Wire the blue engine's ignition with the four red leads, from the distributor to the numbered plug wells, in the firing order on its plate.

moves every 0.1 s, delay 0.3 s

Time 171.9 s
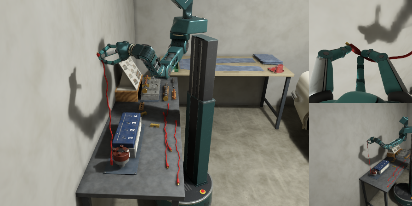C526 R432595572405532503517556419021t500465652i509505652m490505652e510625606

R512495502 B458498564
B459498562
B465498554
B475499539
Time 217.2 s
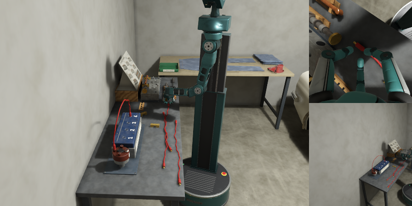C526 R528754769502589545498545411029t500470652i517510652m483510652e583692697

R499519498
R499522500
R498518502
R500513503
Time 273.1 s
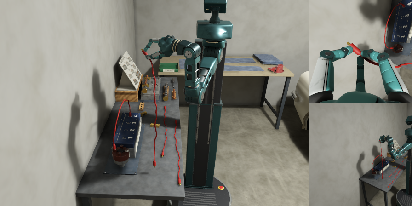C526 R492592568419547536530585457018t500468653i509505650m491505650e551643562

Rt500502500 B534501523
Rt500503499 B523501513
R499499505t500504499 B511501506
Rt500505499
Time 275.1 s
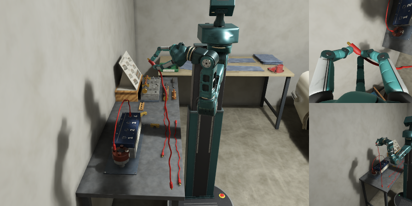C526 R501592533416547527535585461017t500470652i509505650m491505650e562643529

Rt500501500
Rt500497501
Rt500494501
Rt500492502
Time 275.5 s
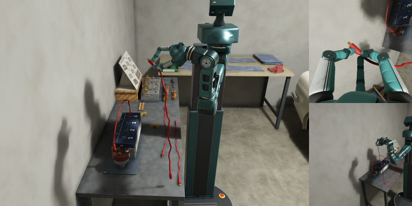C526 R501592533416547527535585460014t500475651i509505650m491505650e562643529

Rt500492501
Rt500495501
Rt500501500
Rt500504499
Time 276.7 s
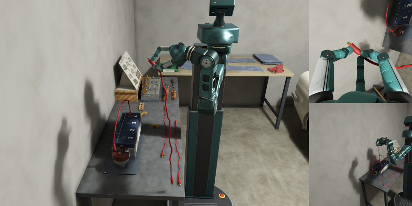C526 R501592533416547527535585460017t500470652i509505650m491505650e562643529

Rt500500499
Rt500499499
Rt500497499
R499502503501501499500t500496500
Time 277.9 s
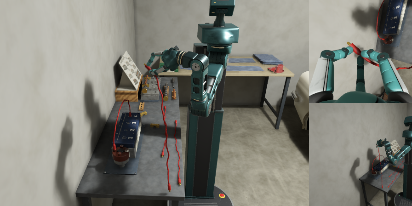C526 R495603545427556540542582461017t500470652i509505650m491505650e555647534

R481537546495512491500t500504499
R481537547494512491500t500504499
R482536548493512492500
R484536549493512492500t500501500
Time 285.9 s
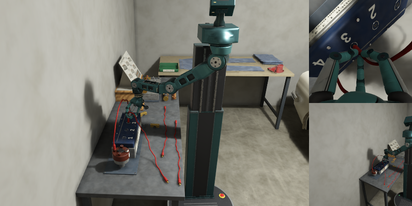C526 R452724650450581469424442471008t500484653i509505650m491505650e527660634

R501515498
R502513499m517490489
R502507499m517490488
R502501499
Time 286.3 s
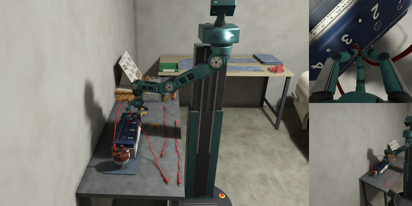C526 R452726650449580469425441471008t500484653i509505649m491505649e525658634

R502497499t500500499
R502494500i483490488
hold
R502496500
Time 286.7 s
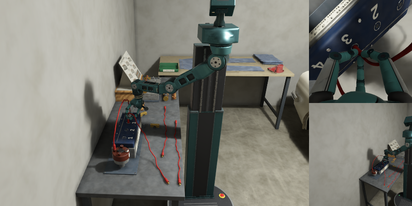C526 R452726650450581469424442471008t500484653i509505649m491505649e526660634

Rt500500501
R501497500
Rm517490487
hold
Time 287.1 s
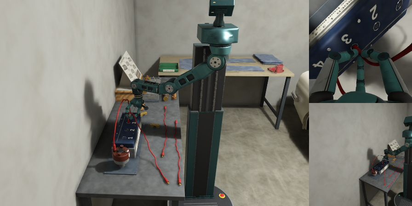C526 R453725650451581469424442471008t500484652i509505649m491505649e527660634

hold
hold
Rt500495500i491495496m509495496
Rt500487499i508505503m492505503
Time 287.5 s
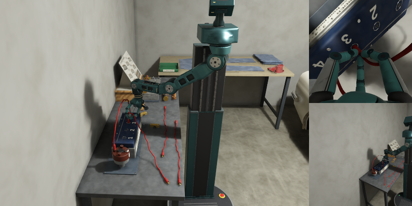C526 R452725650451581469424442471008t500484653i509505649m491505649e527660634

Rt500487500
Rm493504502
hold
hold
hold
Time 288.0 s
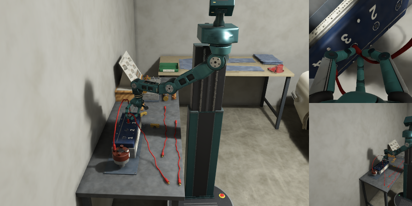C526 R452724650450581469424442471021t500474652i513508651m486508651e527660634

hold
hold
hold
R508495506500501501500
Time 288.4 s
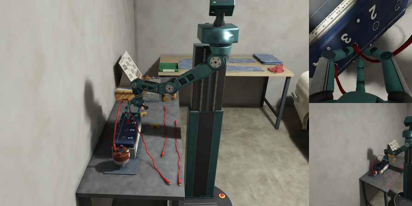C526 R453724650450581469424442471029t500471653i517510652m483510652e527660634

R516488511501502503500
R522481513502505508500
R523477511502508512500
R522472503503511516500
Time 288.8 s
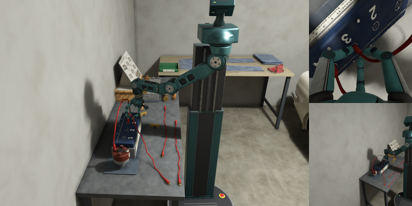C526 R454724651450581469424442471029t500471653i517510652m483510652e528661634

R519468493503514518500
R515466481501517519500
R510466472499518518500
R506470464494518516500
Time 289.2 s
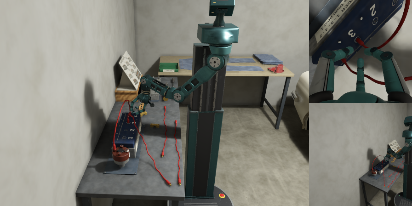C526 R462715655436574479430432476029t500470653i517510652m483510652e542675630

R503474459490517514500
R504482455485515510500
R506490453481513506500
R508500453478511501500
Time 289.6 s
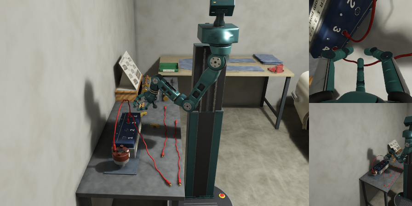C526 R466701645417556497445417492029t500470653i517510652m483510652e556686619

R510507454477509498500
R513514457478508494500
R514518459479508491500
R515521460480508487500
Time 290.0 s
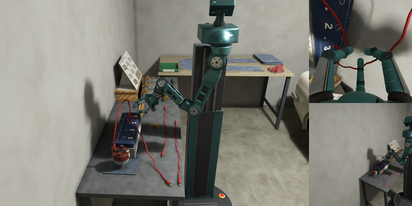C526 R467696626412547502455414523029t500470653i517510652m483510652e563690612

R516524460482508485500
R517525461484508484500
R518526462485507483500
R520526463487506481500
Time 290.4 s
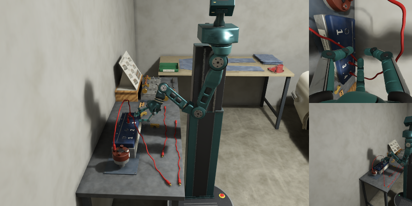C526 R472702609417556497451430552029t500470653i517510652m483510652e567691608

R522527464488505480500
R523527465489504479500
R524527466489504479500
R523527466490503478500
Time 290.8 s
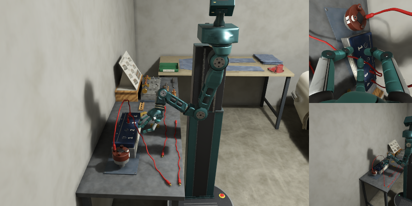C526 R480714592432573491444457571029t500470653i517510652m483510652e569692605

R523528466491503478500
R522529466492503478500
R521529466493503478500
R521530465493502478500
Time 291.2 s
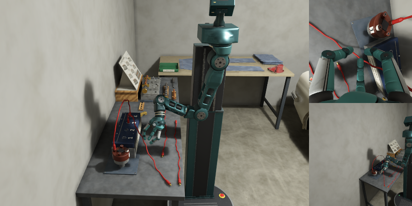C526 R489725577455587482440486579029t500470653i517510652m483510652e568691603

R521530465493503478500
R520530466493503478500
R519528468493503479500
R517525472494504482500
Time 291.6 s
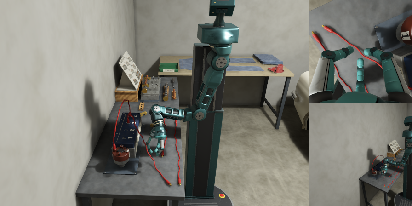C526 R499738563483595473443513581029t500470653i517510652m483510652e564690601

R515521476496504486500
R512516482497503489500
R510511487497502492500
R505506493
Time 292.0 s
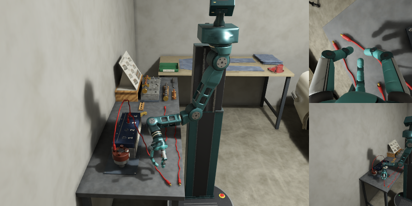C526 R507749549509593463455536581029t500470653i517510652m483510652e557688597

hold
R500500500500500500500
hold
hold
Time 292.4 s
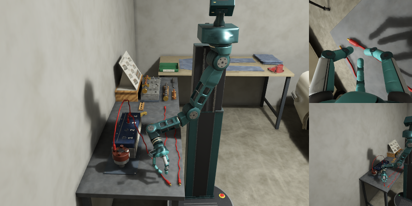C526 R511754543518589459462545581029t500470653i517510652m483510652e553686595

R502502497499500499500
R505506492
R506508489498499499500
R507508489498499498500
R505512492
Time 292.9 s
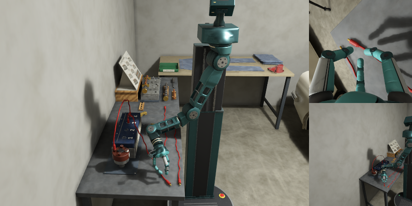C526 R512755541519589458463546581029t500470653i517510652m483510652e552686594

R504517494
R502516496
R501512497
R500507498
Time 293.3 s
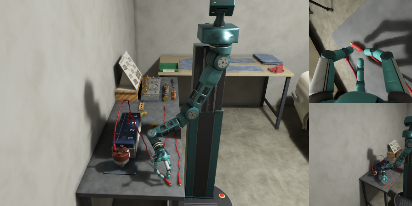C526 R514759538521588457463548580029t500470653i517510652m483510652e550684593

R501505499
R502505500i503502502m498501502
R502505500500500500500i504503503m497502503
Ri506503505m495503504
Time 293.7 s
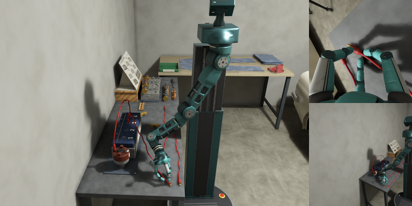C526 R514763537521588457463548579027t500470653i516509651m484509651e546681591

Ri508504505m494504504
Ri498499504m501500504
Ri479488486m521488486
hold
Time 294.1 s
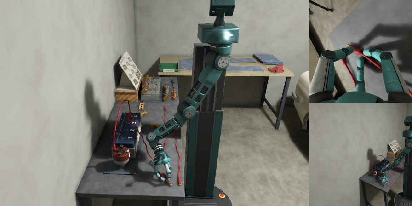C526 R514763537521587456463548579026t500470653i515509652m485509652e545681591

Ri485491488m515491488
Ri487491491m513491491
Ri488490491m512490491
Rt500501499i488490491m512490491
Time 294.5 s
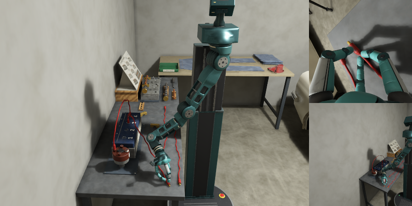C526 R514764537521588457463548579017t500470653i509505649m491505649e545681591

Rt500502499i489490492m511490492
hold
hold
hold
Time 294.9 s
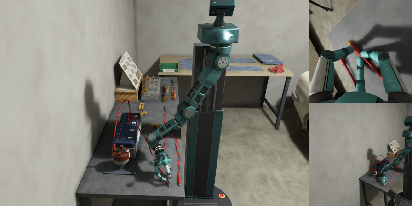C526 R514764537521588457463548579017t500471652i509505649m491505649e545681591

hold
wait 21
R498491500501499500500
R495479500502498501500
R488468501504496503500t500499501
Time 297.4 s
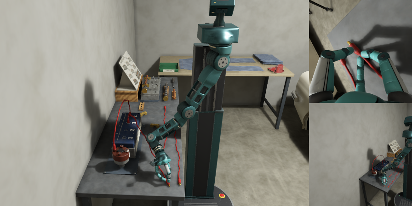C526 R514764537521588457463548579016t500471652i509505649m491505649e545681591

R481463503506494504500
R470463503510491507500
R463465504513489509500
R460468504515488511500
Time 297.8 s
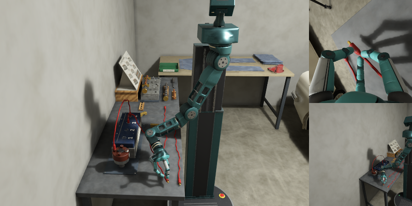C526 R511755537520590461458544580017t500471652i509505649m491505649e549684592

R461470505516488512500t500501499
R462471505516489513500t500502499
R463471506515489514500t500503498
R464470506515489515500
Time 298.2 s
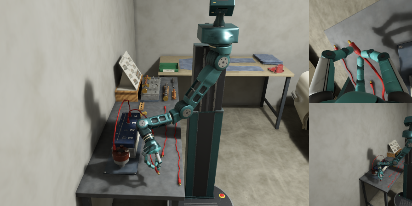C526 R496742540513597481442523578017t500470653i509505649m491505649e541678587

R465470506514489515500
R464471506514490515500
R464472507513490516500t500499501
R465472507513489517500t500498502
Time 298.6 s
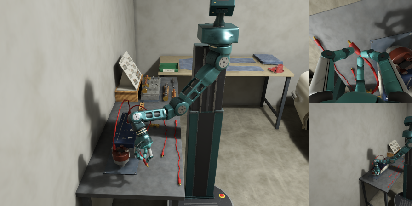C526 R481730544495600504429493570015t500473651i509505649m491505649e532669580

R466474508513489517500t500496503
R468479509513490517500
R470488511513490516500
R475497511512491513500t500500499
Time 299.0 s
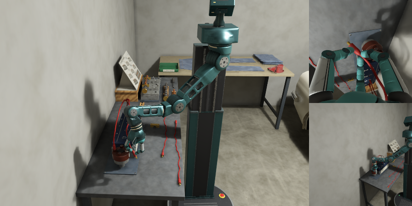C526 R465718548472594520424465555016t500472652i509505649m491505649e528662575

R480504511511492510500t500502498
R486507509509494508500t500503497
R491506507506495506500t500504497
R496504504t500504497
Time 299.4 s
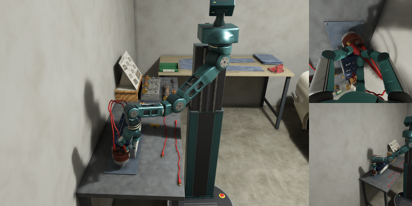C526 R453714553451581531427442536018t500469653i509505649m491505649e527660572

Rt500503499
R500500500t500502501
Rt500499503
Rt500497504
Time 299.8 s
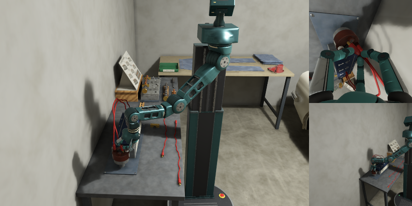C526 R450716556444576534429435527015t500473650i509505649m491505649e528661572

Rt500495505
Rt500494503
Rt500504501
Rt500523496
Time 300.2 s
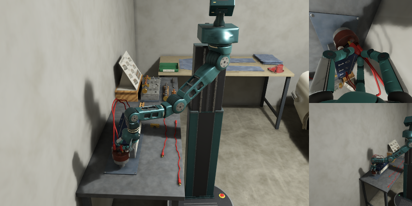C526 R450716555444576534429435528016t500472653i509505650m491505649e528660572

Rt500525496
hold
Rt500510497
hold
